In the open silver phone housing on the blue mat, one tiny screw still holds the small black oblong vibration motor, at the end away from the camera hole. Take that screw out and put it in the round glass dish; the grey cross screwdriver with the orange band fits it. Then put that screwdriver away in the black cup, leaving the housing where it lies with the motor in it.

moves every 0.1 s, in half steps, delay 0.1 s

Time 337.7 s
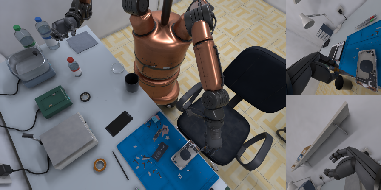C562 R438601362549484414413487453030t513518605i520560605m505560605r491534555e464563463 L571668280507598482493518598005t507470602i518453605m505451606r492474562e557602384

L498502500500474500500
L498502500500472500500
L496502499500470500500
L496502499500470500500
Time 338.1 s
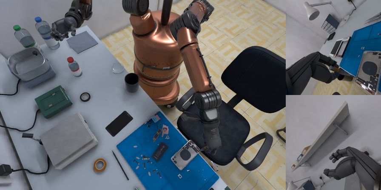C562 R438601362549484414413487453030t513518605i520560605m505560605r491534555e464563463 L571668280511598484473518595005t507470602i518453605m505451606r492474562e546610385

L498502500502470500500
L500502500502468500500
L500502500500464500500
L498502498500462498500
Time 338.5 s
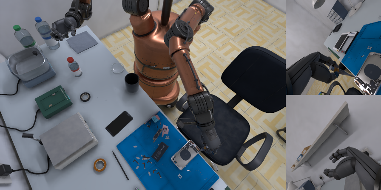C562 R438601362549484414413487453030t513518605i520560605m505560605r491534555e464563463 L571668280514598488451518585005t507470602i518453605m505451606r492474562e541620384

L498502498500460500500
L502502500498458502500
L503502507491456502500
L504504511489458502500
